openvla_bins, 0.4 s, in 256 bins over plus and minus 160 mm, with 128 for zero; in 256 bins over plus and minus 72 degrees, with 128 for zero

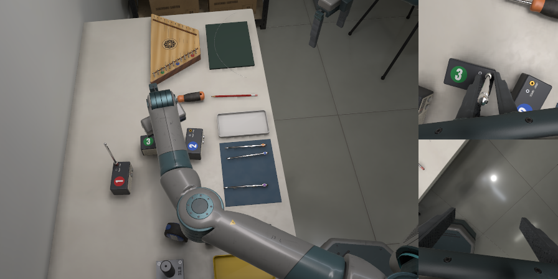R 399 -361 1253, 4 51 86, 77 -57 30, 128. L -147 -13 1245, -7 32 94, 87 -45 22, 23. Camera 1126, -4 -51 -86

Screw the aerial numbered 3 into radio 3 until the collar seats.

129 128 128 128 128 128 255 130 123 126 126 105 88 45
